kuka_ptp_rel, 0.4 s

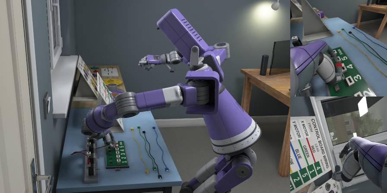R joints 89 116 -68 125 44 2 11, 469 -425 337, 77 -23 -59, 57 67 48, 13, tips 17 27 106, 17 67 108, 7 43 75, -10 40 66. L joints 114 30 -127 65 -18 59 111, 479 103 37, -51 -13 -85, -23 97 0, 4, tips 18 -32 107, 18 -59 108, 7 -44 64, -10 -41 57. Torso joints 401. Base. Camera 0 1576 843, 20 -92 -32, -97 -22 3

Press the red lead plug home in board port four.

R: PTP_REL {A1 0.23, A2 -0.11, A3 -0.31, A4 0.01, A5 -0.05, A6 -0.08, A7 -0.11}
R: GRIP(13.4)
L: PTP_REL {A1 0.50, A2 1.86, A3 3.12, A4 2.22, A5 -3.65, A6 0.56, A7 3.26}
L: GRIP(0.0)
L: SET_middle({middle_x 0.0, middle_y -1.0, middle_z -1.5})
L: SET_ring({ring_x 0.0, ring_y -1.0, ring_z -2.0})
